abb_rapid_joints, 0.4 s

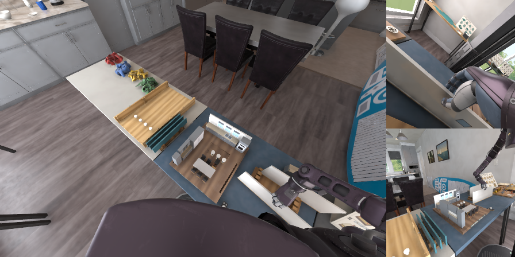R joints 29 66 -78 74 106 -73 -150, 224 -380 137, -3 3 -100, -82 57 5, 19, tips 13 24 104, 20 55 105, 5 55 106, -8 34 56, -18 33 50. Torso joints 890. Base. Head 10 58. Camera 118 8 836, 52 9 -85, 17 -98 0
MoveAbsJ [28.8,66.3,-77.8,74.2,105.6,-73.0,-150.3], vmax, fine, tool0;
g_MoveTo 18.5;
Set_thumb [12.7,23.7,104.3];
Set_index [20.3,54.7,105.0];
Set_middle [4.7,55.1,105.5];
Set_ring [-8.3,33.8,55.6];
Set_little [-18.0,33.0,50.3];
Set_torso [889.7];
Set_base [0.0,0.0,0.0];
Set_head [10.0,58.0];

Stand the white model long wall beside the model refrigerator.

MoveAbsJ [28.7,66.3,-77.8,74.1,105.6,-73.0,-150.4], vmax, fine, tool0;
g_MoveTo 6.3;
Set_thumb [12.7,30.2,104.4];
Set_index [20.4,48.0,105.1];
Set_middle [5.5,46.9,104.9];
Set_little [-17.8,33.0,50.4];
Set_base [-0.2,-0.1,0.0];
Set_head [9.9,58.0];
